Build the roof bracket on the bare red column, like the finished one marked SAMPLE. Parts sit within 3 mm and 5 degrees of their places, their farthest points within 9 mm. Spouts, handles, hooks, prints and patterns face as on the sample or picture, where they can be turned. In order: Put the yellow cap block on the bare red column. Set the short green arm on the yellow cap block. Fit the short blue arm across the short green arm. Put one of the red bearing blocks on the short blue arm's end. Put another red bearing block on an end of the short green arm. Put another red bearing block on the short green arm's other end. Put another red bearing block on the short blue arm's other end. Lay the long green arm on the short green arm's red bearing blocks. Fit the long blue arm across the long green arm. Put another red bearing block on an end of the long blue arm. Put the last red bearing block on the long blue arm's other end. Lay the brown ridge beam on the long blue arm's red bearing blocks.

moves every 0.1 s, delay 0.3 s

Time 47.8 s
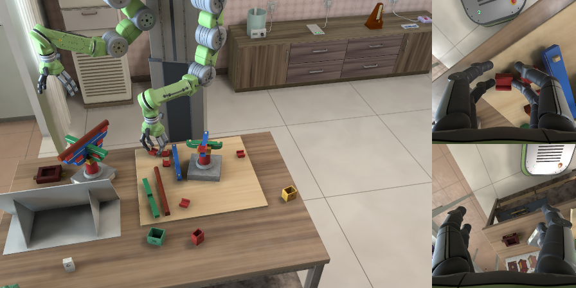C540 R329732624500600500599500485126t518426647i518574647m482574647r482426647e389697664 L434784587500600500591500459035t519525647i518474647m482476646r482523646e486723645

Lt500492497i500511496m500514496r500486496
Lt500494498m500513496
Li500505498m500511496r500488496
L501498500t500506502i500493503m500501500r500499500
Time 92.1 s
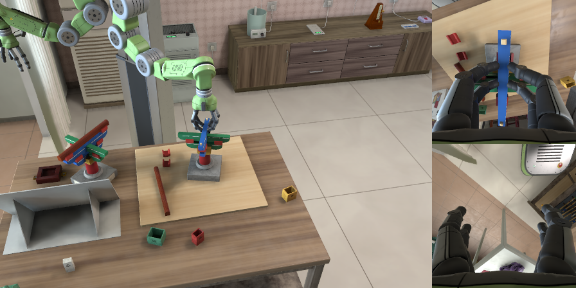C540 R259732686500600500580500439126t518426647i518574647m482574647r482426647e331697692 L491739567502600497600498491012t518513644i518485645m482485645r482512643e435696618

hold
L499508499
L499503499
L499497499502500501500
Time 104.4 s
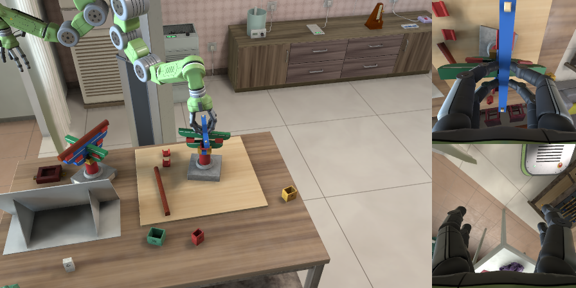C540 R260732685500600500580500439126t518426647i518574647m482574647r482426647e331697692 L490736560515598489598486511013t518515646i518486646m482485646r482514646e432702620

L500500499502503499500
L500500498503504499500
L500500498503504499500
L501499498503504499500
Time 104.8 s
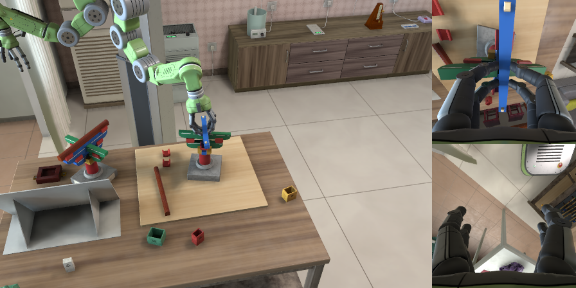C540 R260732685500600500580500439126t518426647i518574647m482574647r482426647e331697692 L490737560519598490598482510013t518515646i518486646m482485646r482514646e430703620

L500499498503504500500
L500499498503504500500
L500499498502504499500
L500499498502504499500
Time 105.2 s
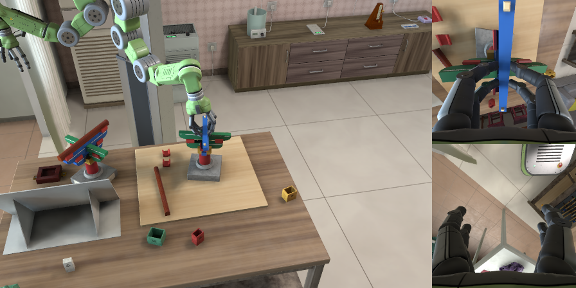C540 R260732685500600500580500439126t518426647i518574647m482574647r482426647e331697692 L490737559520598492598480504013t518515646i518486646m482486646r482514646e431702619

L500500499503503500500
L500500499502503500500
L500499499501502500500
hold
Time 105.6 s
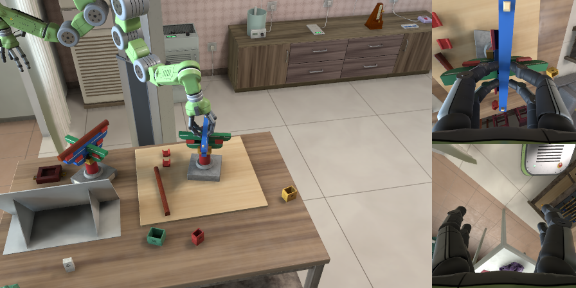C540 R260732685500600500580500439126t518426647i518574647m482574647r482426647e331697692 L490737558520598496598480497013t518515646i518486646m482486646r482514646e432701617

hold
hold
L500499501499499500500
L500499501499497500500
L500499501499497500500
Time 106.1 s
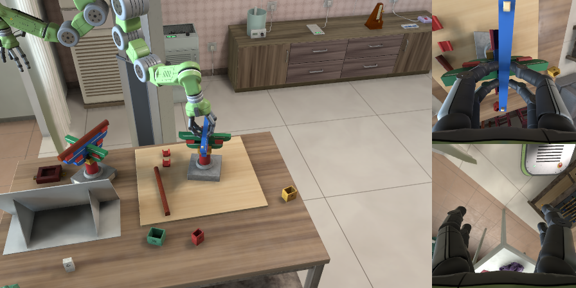C540 R260732685500600500580500439126t518426647i518574647m482574647r482426647e331697692 L490737558520598497598480494013t518515646i518486646m482486646r482514646e432700616

L500499501499497500500
hold
L500499502500498501500
hold
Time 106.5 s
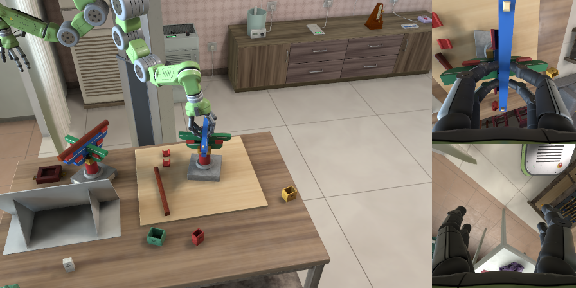C540 R260732685500600500580500439126t518426647i518574647m482574647r482426647e331697692 L490737558520598496598480498013t518515646i518486646m482486646r482514646e432701616

hold
hold
L501500501500500502500
L501499501500500505500
L502499500500500507500
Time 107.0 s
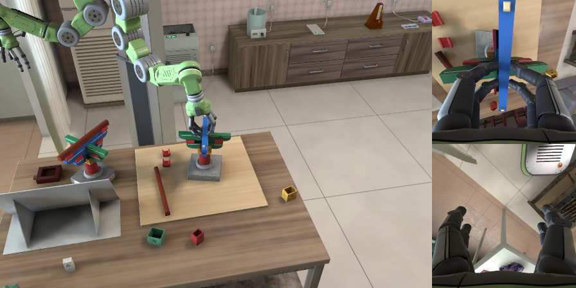C540 R260732685500600500580500439126t518426647i518574647m482574647r482426647e331697692 L490737558519598497598481500013t518515646i518486646m482486646r482514646e432701616

L502499500500500507500
L502498501500500507500
L502499501500500507500
L501499501500500507500
